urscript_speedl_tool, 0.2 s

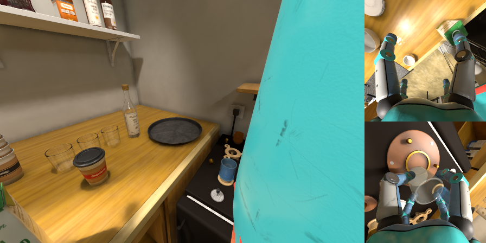R 302 357 278, -42 90 -8, -72 -29 63, 55, tips 0 -35 123, 35 0 123, 0 34 123, -34 0 123. L -395 17 34, 0 100 0, 53 0 85, 126, tips 0 73 123, 73 0 123, 0 -73 123, -73 0 123. Base. Head -58 25. Camera 445, 0 42 91, 100 0 0

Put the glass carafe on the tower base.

speedl(in_tool([0.057, -0.039, 0.033, -0.05, 0.18, -0.40]), a=5) # right
rq_move(173) # right
set_thumb([0.000, 0.000, 0.000]) # right
set_index([0.000, 0.000, 0.000]) # right
set_middle([0.000, 0.000, 0.000]) # right
set_ring([0.000, 0.000, 0.000]) # right
speedl(in_tool([0.000, 0.000, 0.000, 0.00, 0.00, 0.00]), a=5) # left
rq_move(0) # left
set_thumb([0.000, 0.000, 0.000]) # left
set_index([0.000, 0.000, 0.000]) # left
set_middle([0.000, 0.000, 0.000]) # left
set_ring([0.000, 0.000, 0.000]) # left
set_base([0.000, 0.000, 0.00])
set_head([0.00, 0.00])
